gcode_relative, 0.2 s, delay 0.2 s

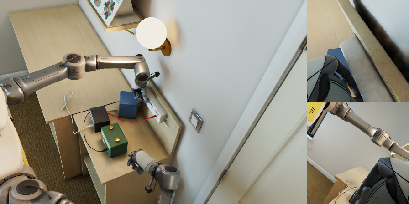R 520 -162 1016, -17 47 -87, -15 86 49, 0, tips 22 48 87, 19 51 134, 6 47 80, -11 43 71. L 803 169 973, 7 -50 -86, -3 -87 50, 1, tips 18 -39 121, 20 -64 123, 7 -48 68, -11 -46 60. Base. Camera 124 -706 2153, 45 52 -73, 83 -54 13

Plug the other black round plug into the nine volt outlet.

T2 G91 G1 X0.0 Y0.0 Z0.0 A0.0 B0.0 C0.0 S12.3
T2 M100 (thumb) -0.6 -1.1 1.2
T2 M100 (index) -1.2 0.6 0.9
T2 M100 (middle) 0.0 1.4 3.7
T2 M100 (ring) 0.0 1.6 3.5
